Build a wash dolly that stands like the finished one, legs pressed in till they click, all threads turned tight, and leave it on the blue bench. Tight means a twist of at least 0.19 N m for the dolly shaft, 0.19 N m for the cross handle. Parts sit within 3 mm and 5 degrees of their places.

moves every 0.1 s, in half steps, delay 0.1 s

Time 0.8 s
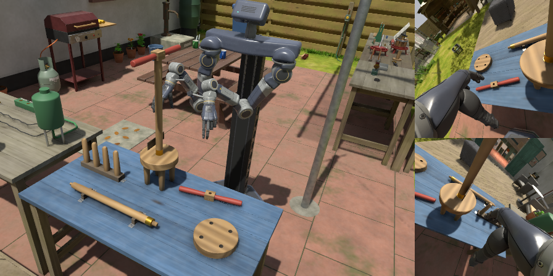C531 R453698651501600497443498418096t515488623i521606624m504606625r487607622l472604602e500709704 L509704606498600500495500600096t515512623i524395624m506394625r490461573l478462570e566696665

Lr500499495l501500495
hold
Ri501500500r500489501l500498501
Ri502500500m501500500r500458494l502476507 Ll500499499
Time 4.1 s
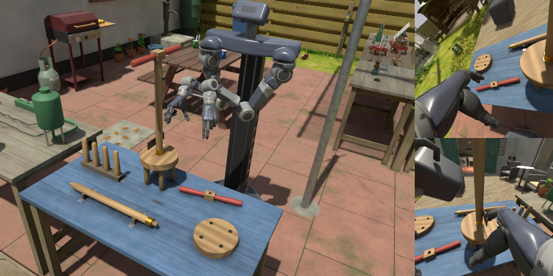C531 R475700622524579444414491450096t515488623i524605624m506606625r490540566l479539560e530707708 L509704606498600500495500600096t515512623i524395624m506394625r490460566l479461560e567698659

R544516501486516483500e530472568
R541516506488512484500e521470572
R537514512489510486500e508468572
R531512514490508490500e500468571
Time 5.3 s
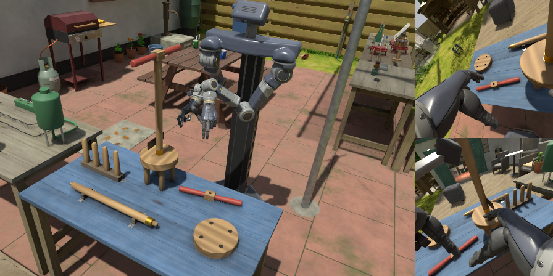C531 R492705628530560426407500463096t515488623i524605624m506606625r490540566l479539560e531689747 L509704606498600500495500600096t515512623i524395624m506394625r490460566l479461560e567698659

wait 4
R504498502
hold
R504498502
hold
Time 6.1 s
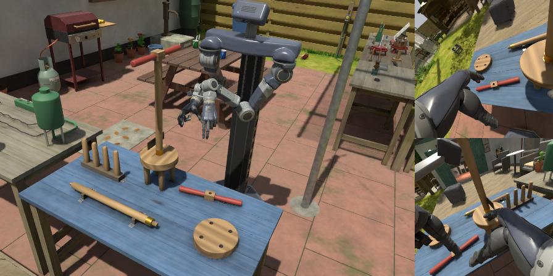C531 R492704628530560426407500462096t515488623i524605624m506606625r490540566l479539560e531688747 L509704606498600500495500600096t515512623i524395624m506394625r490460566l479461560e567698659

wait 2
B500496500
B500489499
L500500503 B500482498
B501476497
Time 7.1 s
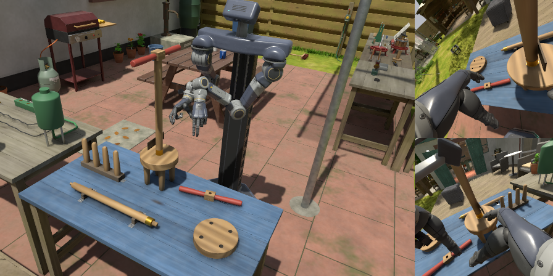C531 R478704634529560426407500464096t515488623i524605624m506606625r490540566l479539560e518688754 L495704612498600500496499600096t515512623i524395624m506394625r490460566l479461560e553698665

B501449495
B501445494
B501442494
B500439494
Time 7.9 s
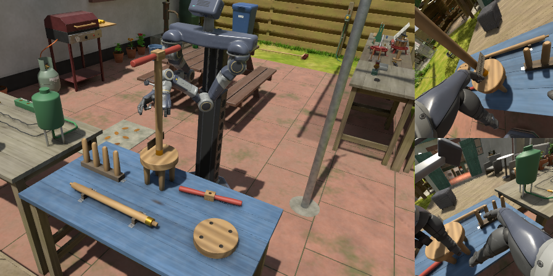C531 R429704658526560425406500467096t515488623i524605624m506606625r490540566l479539560e474688775 L445704635498600500500500600096t515512623i524395624m506394625r490460566l479461560e506698685

B501439494
B501441494
B500444494
B500447494
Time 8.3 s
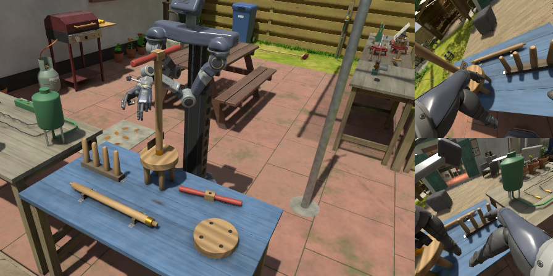C531 R403705671525560424405500469096t515488623i524605624m506606625r490540566l479539560e450688787 L418704648499600500502500600096t515512623i524395624m506394625r490460566l479461560e480698697

R506498501 B501451495
B501456495
B501462496
B500468497
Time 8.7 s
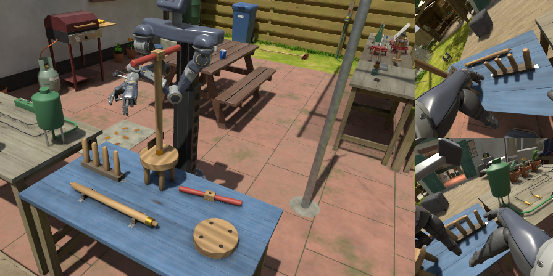C531 R380705683524560424404500471096t515488623i524605624m506606625r490540566l479539560e428688800 L395704660499600500504500600096t515512623i524395624m506394625r490460566l479461560e456698709

B500474497
B500480498
B500487499
B500494499
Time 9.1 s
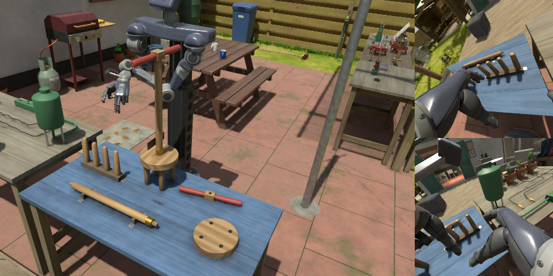C531 R371704689523560424404500471096t515488623i524605624m506606625r490540566l479539560e421688804 L386704665498600500504500600096t515512623i524395624m506394625r490460566l479461560e449698712

hold
hold
hold
hold
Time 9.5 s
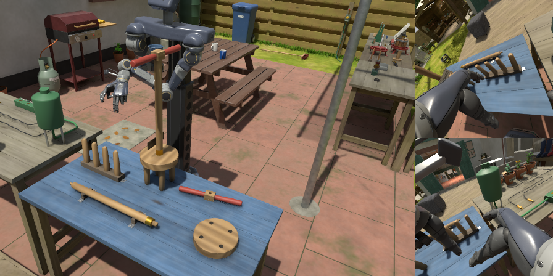C531 R370704689523560424404500471096t515488623i524605624m506606625r490540566l479539560e420688804 L385704666498600501504500600096t515512623i524395624m506394625r490460566l479461560e447698713

hold
hold
hold
hold
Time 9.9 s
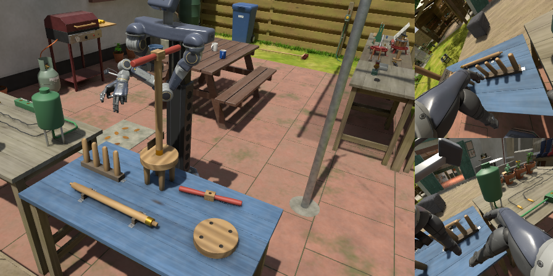C531 R369704689523560424404500471096t515488623i524605624m506606625r490540566l479539560e420688804 L384704666498600500505500600096t515512623i524395624m506394625r490460566l479461560e447698713

hold
R503504500 L503504500
R503516500e500516500 L501516502e500516500
R501530502e500534500 L501530502e498532501
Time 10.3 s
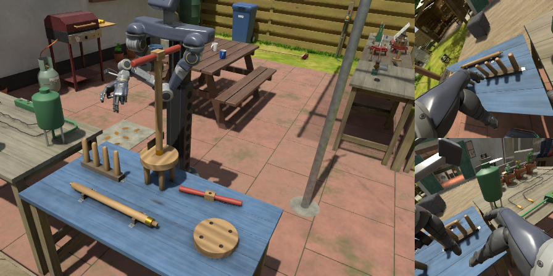C531 R369705689523560424404500471096t515488623i524605624m506606625r490540566l479539560e420688805 L384704666498600500504500600096t515512623i524395624m506394625r490460566l479461560e447698713

R501540502e500542500 L503540500e500542500
R503548500e501540502 L503548500e504544499
R504550502e501538502 L503548500e506544501
R503542500e500540500 L504542502e503542500
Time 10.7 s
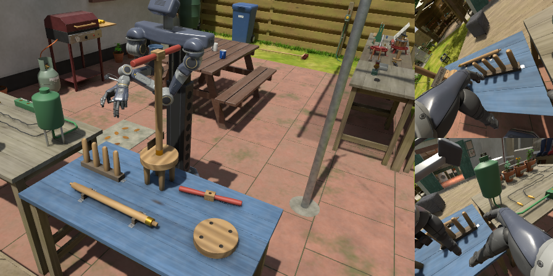C531 R369716689523560424404500471096t515488623i524605624m506606625r490540566l479539560e420698805 L384715666498600501504500600096t515512623i524395624m506394625r490460566l479461560e448709713

R503536500e500540500 L504538502e500540500
R503534500e500540500 L503536500e499538498
R501536502e500538500 L501538502e500538500
R501536502e500538500 L501536502e498538501
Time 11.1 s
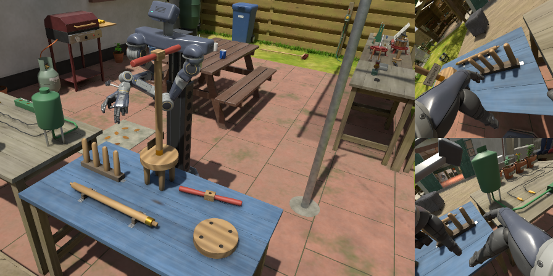C531 R370723689523560424404500471096t515488623i524605624m506606625r490540566l479539560e420705805 L384723666498600500504500600096t515512623i524395624m506394625r490460566l479461560e448715713

R503536500e500540500 L503536500e497538500
R503538500e500540500 L503536500e499540498
R503532500e500540500 L503532500e497538500
R503520500e499536498 L503520500e493530501
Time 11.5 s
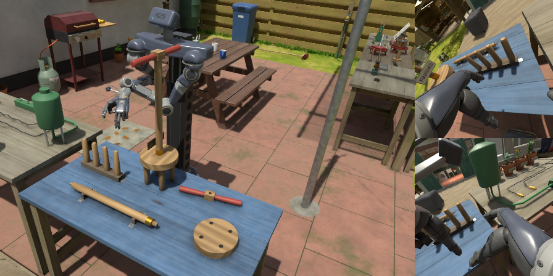C531 R369732689523560424404500471096t515488623i524605624m506606625r490540566l479539560e420714805 L384731666498600500505500600096t515512623i524395624m506394625r490460566l479461560e448724713

hold
hold
hold
hold
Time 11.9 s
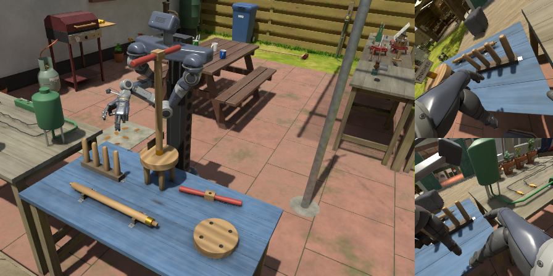C531 R369734689523560423404500472096t515488623i524605624m506606625r490540566l479539560e419718804 L384734666498600500504500600096t515512623i524395624m506394625r490460566l479461560e447728713

hold
R492502483t500505501i500491501m500494500 L510502480495496507500t500495501i500509501m500506500
R483504462500500503500t500512501i500485501m500488500 L521506456490490516500t500488501i500515501m500512500
R475504439499502506500i500486500m500488500 L532510431483482526500i500514500m500512500
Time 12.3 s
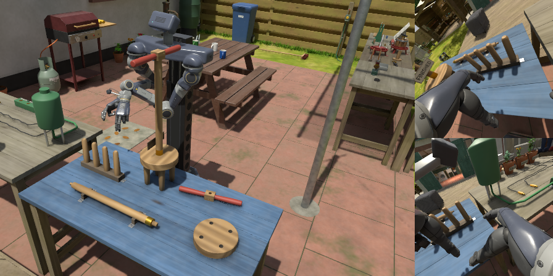C531 R367735685522560423404499471091t515493624i524596626m506601625r490540566l479539560e417723800 L386735661493600496501504600090t515507624i524404626m506400625r490460566l479461560e450730712

R468504424501502507500t500513500i500495500m500488500 L540510415479478535500t500487500i500509500m500512500
R464502416502502506500t500506500i500496500m500495500 L545508409478474537500t500494500m500505500
R459502415502504503500t500506500m500495500 L548504406480472539500t500494500m500505500
R454502416t500505500m500499500 L549502408483470539500t500495500i500503500m500501500r500500499
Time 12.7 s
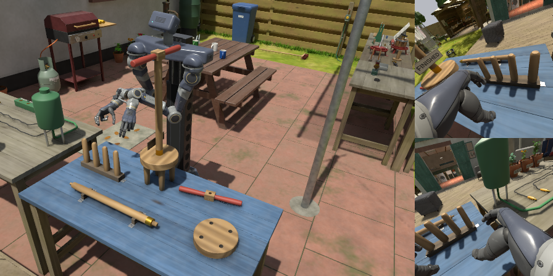C531 R360736669519562424404496473071t515504624i524589625m506590625r490540566l479539560e410734784 L393736643472594480482515597070t515496624i524412626m506410625r490460566l479461560e460735710

R453500417503502500500t500513500i500494500m500494499r500500497l500500498 L548502409485468540500t500489500i500505500m500505500r500500498l500500498
R451502419504504499500t500501500i500499500m500498500r500500499l501500500 L547502407489468541500t500499500i500500499m500502500r501500500l501500500
R451504422503504498500t500497500i500501500 L542504408494468541500t500502500i500498500r500500501
R455508423r500500501l500500501 L532510411497468538500r500500501l500500501
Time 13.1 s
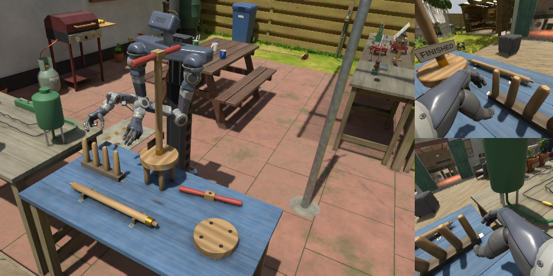C531 R348737648518564425403498475062t515509624i524586625m506587625r490540565l479539559e395740757 L404736619450577461451513586062t515491624i524414625m506413625r490460566l479461559e470738707

R461510431502502499500r500500501 L518514420497470535500
R476512447503502498500 L504520441499478528500
R490512465 L493520465500486520500t500501500
R498508484 L492512486499492511500
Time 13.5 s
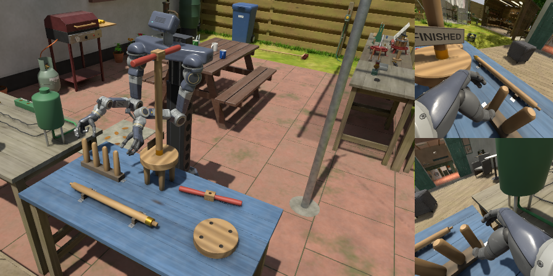C531 R342740636518565426403500476066t515506624i524587625m506587625r490540566l478539559e390739747 L405740605443566452437501577065t515493624i524413625m506413625r490460566l478461560e467737705

R500500497 L499502498
hold
hold
L501500502
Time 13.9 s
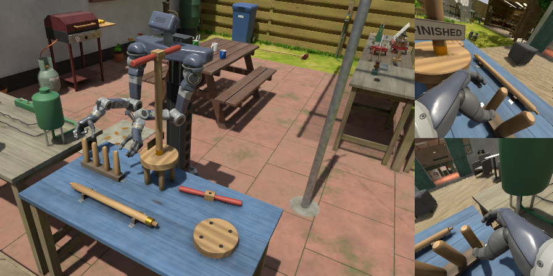C531 R341740635518565426403499476066t515506624i524587625m506587625r490540566l478539560e389739745 L404740604442564450435500576066t515494624i524413625m506413625r490460566l478461560e466737705

hold
hold
L502498503
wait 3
R504512486499500498500t500506500i500495500m500495500 L490512490t500494500i500505500m500505500
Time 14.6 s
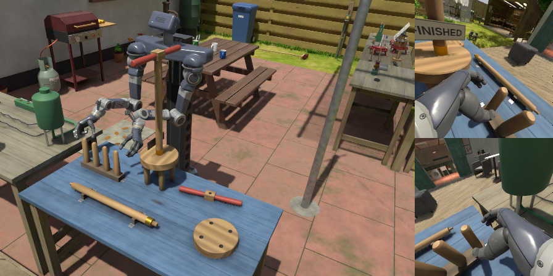C531 R341740635518565426403500476066t515506624i524587625m506587625r490540566l478539560e389739745 L404740604442564450435500576066t515494624i524413625m506413625r490460566l478461560e466737705

R508524471 L477524480
R510530464i500495500m500495500 L470530475i500505500m500505500
R510530464t500504500i500495500m500495500 L470530475t500496500i500505500m501505500
R510528467t500504500i500495500m500495500 L473528478500500500500t500496500i500505500m501505500
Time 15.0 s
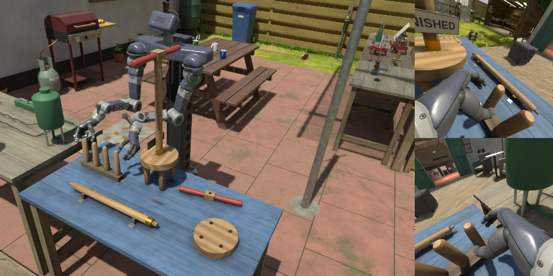C531 R343746628519564426403500476055t515512624i524582625m506582625r490540566l478539560e388738742 L399746600442564450435500576055t515488624i524418625m506418625r490460566l478461560e460735702

R509522473500502500500t500504500i500495500m500495500 L479522483t500496500i500505500m500505500e471488492
R506512485t500504500i500495500m500495500 L488512491t500496500i500505500m500505500e480492498
Rt500504500i500495500m500495500 Lt500496500i500505500m500505500
Rt500504500i500495500m500495500 Lt500496500i500505500m500505500
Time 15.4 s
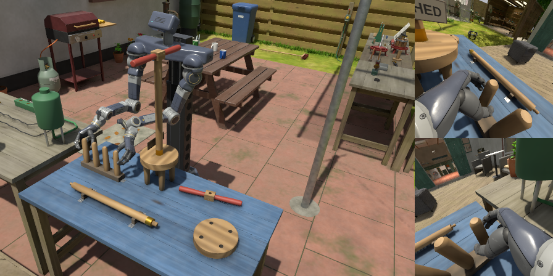C531 R344750623518564426403500477046t515516624i524577625m506576625r490540566l478539560e387738740 L395750596442564450435500576046t515484624i524423626m506424625r490460566l478461560e457733702

Rt500504500i500495500m500495500 Lt500496500i500505500m500505500
R501498502t500504500i500495500m500495500 Lt500496500i500505500m500505500
Rt500504500i500495500m500495500 Lt500496500i500506500m500505500
Rt500504500i500495500m500495500 Lt500496500i500506500m500505500
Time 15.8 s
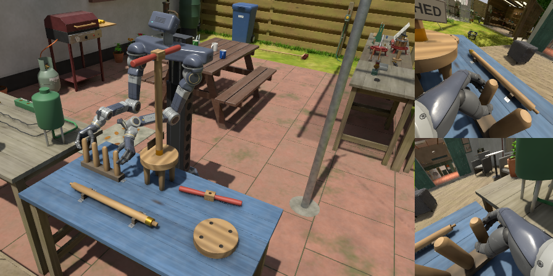C531 R344750623518564426403500477034t515521624i524570625m506569625r490540566l478539560e387738740 L395750596442564450435500576033t515479624i524430626m506431625r490460566l478461560e457733701

Rt500504500i500495500m500495500 Lt500496500i500506500m500505500
Rt500504500i500495500m500498500 Lt500499500i500506500m500503500
Rt499500500i500497500m501500500 Lt500497499i500502499m500502499
R501496502t500506499i500498499m500497499r500500499 L501496502t500491498i499503498m500503498r500500498l501500498
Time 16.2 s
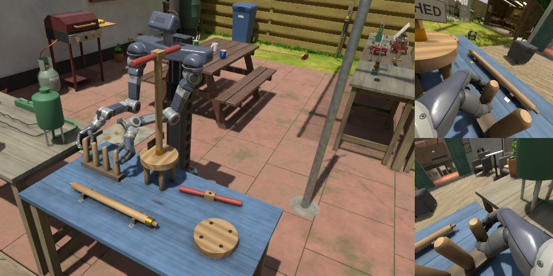C531 R344750623518564426403500477028t515523625i524565626m506566626r490540566l478539560e387738740 L395750596442564450435500576028t515478625i524435626m506434626r490460566l478461560e457733701

R501480502t501512497i499496498m500494497r500500497l501500497 L503480500t501484497i499505498m500505498r500500497
R501462502t502516496i499494498m500492497 L503460500t501484497m500506498l501500497
R501452502i499493498r500500497 L501450502499502498500i499507499m499507498r500500497
R503450508499498498500r500500497l501501498 L503452508499508498500i499508498m499508497r500500497l501500497
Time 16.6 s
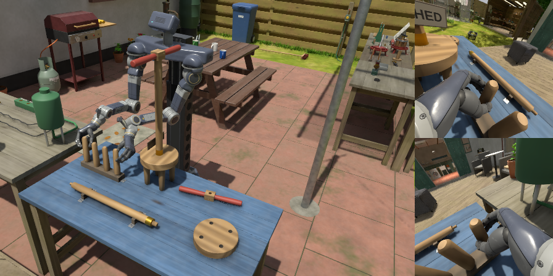C531 R344746623518564426403500477026t515524624i524565625m506565625r490540564l479539557e387737739 L395746596442564450435500576026t515475624i524435625m507434625r490460564l479461557e456733701

R515456532497498500500t501514497i499492498l501501498 L520456525496522495500r500500497
R525464561497498500500r500500497l500500498 L537462547495536494500r500500497l500500498
R536478584497496500500r500500497l500500498 L553470568493540495500r500500497l500500498
R540488593496496498500 L564480582495538497500
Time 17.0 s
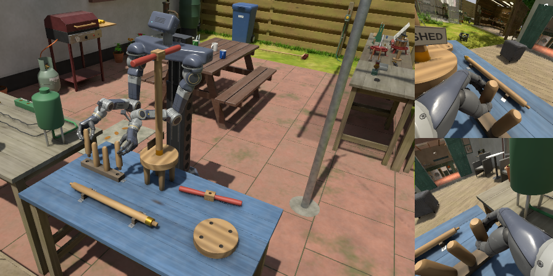C531 R347737630519563425403501476026t515524624i524565625m507565625r490540561l479540555e389738743 L399737602437566458448504585025t515476624i524436625m506435625r490460561l479461554e462736703

R541496597i499493498r500501497l500501498 L570490585496532498500r500499497l500499498
R540502599497498500500 L571496584497526500500
R540504599 L575502579498518501500
R540504599497498500500r500501499l500501498 L578504576501514504500
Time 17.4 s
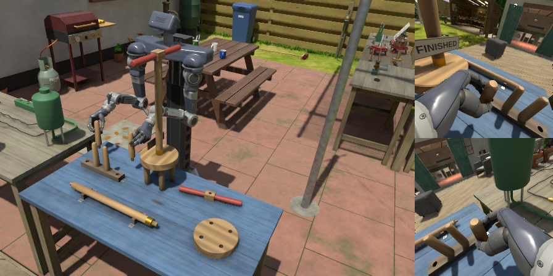C531 R355736651521561424404501474026t515524624i524564625m507565625r490541558l478541553e398740763 L413734621430566473470508595025t515476624i524436625m506435625r490459557l479460552e490740710

R540502599 L584504574504508505500t502485496m500507498r499499499l500499499
R537500598498498501500 L587506569505502506500e642438541
R536496594r499501499 L586504564506496508500
R532492586500498500500 L581502558506494508500r500498499
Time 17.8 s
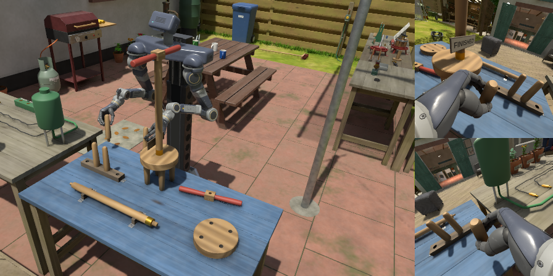C531 R365736676522560423404500473026t515524624i524564625m507565625r490541557l478542551e414729793 L433735639425563478476505597025t515476624i524436625m506435625r490459556l478459551e528727722

R523492568 L561500549506494508500
R516494546 L541498536504494505500
R507498522 L519500518
R502500506 L504500505
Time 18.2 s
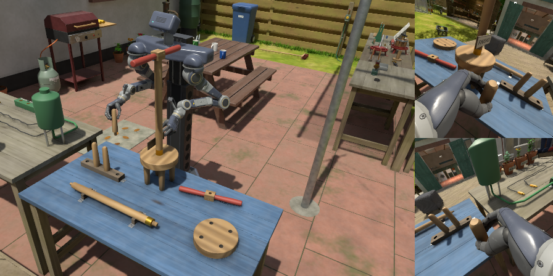C531 R370735689522560423404500472026t515524624i524564625m507565625r490542556l478542551e419719804 L445735648424560477472500596025t515476624i524436625m506435625r490457556l478459551e537715733

hold
hold
hold
hold
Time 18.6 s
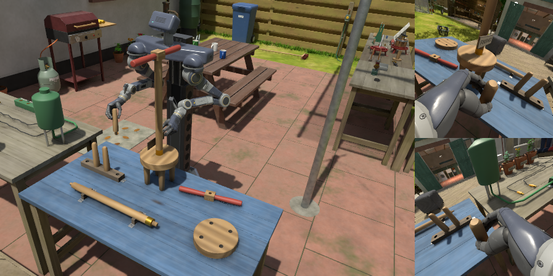C531 R370735689522560423404500472026t515524624i524564625m507565625r490542556l478542551e420718805 L445735648424560477472500596025t515476624i524436625m506435625r490457556l478459551e538714734

R497500502 L500500500501500502500
R497502502
L500500500500500500500
hold
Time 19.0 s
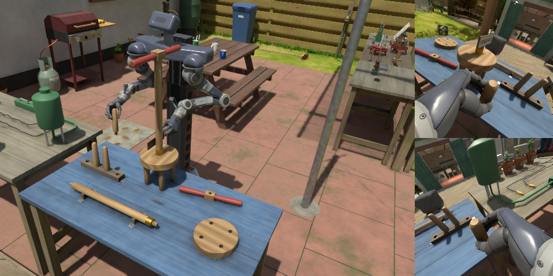C531 R370735689522560423404500472026t515524624i524564625m507565625r490542556l478542551e419718805 L445735648423560477472500596025t515476624i524436625m506435625r490457556l478459551e538714734

hold
B500502500
Rt502515496m499493498r500501500 B500507500
B500514500
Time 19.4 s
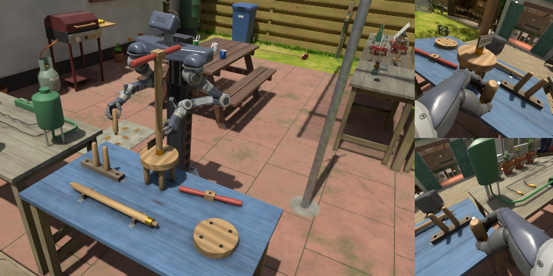C531 R370735689522560423404500472026t515524624i524564625m507565625r490542556l478542551e420718805 L445735648423560477472500596025t515476624i524436625m506435625r490457556l478459551e538714734

B501522500
B501529500
L506500498 B501535500
B501541501
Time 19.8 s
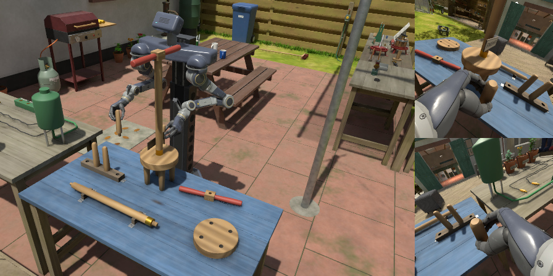C531 R377735685523560423404500472025t516525624i524565625m506565625r490543556l478542551e427718800 L453735644424560477471500596025t515476624i524436625m506435625r490457556l478459551e546714729

B501547501
B501553500
B501557500
B501561501
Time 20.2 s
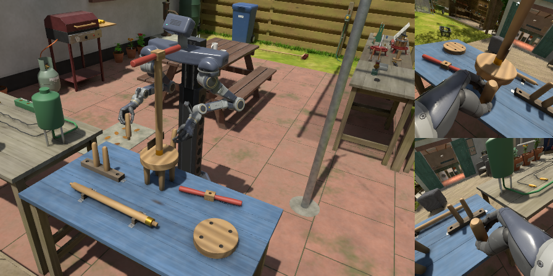C531 R395735675523560423404500472025t516525624i524565625m506565625r490543556l478542551e445718790 L471735634424560477471500596025t515476624i524436625m506435625r490457556l478459551e564714719

B502564501
B502566500
B502567500
B501568501
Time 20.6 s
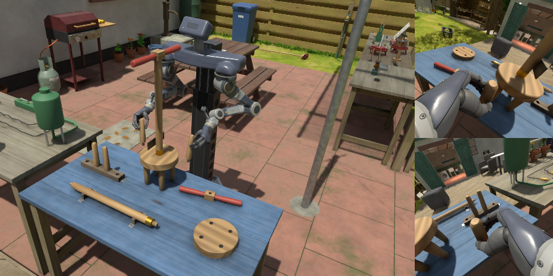C531 R420735660523560424404500471025t516525624i524565625m506565625r490543556l478542551e470718776 L496735619423560477471500596025t515476624i524436625m506435625r490457556l478459551e588714705

B501568501
B501567500
B502565500
B502563501
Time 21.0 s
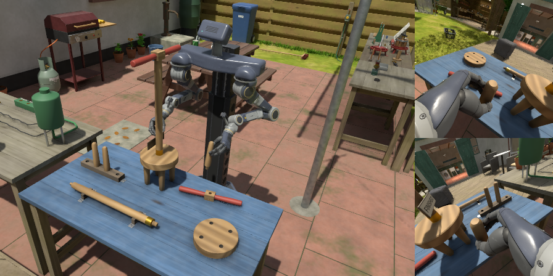C531 R447735645523560424404500471025t516525624i524565625m506565625r490543556l478542551e496718761 L523735604423560477471500596025t515476624i524436625m506435625r490457556l478459551e615714691

B502560501
B501555500
B501551500
B501546500
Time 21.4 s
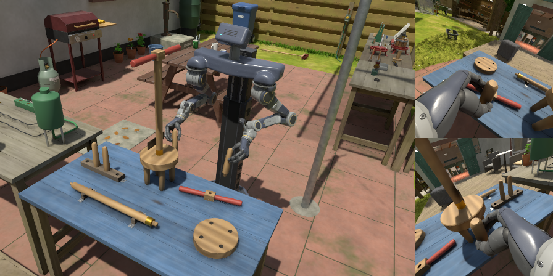C531 R473735630523560424404500471025t516525624i524565625m506565625r490543556l478542551e524718745 L549735589423560477471500596025t515476624i524436625m506435625r490457556l478459551e643714675

B501540500
B501533501
B501526501
B500519500
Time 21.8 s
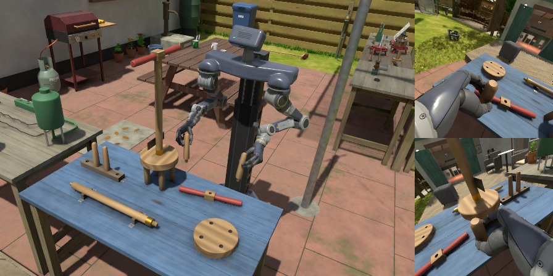C531 R486735622523560424404500471025t516525624i524565625m506565625r490543556l478542551e535718738 L563735582423560477471500596025t515476624i524436625m506435625r490457556l478459551e654714668

B500512500
B500506500
B503508500
Rt500515496 B508519500
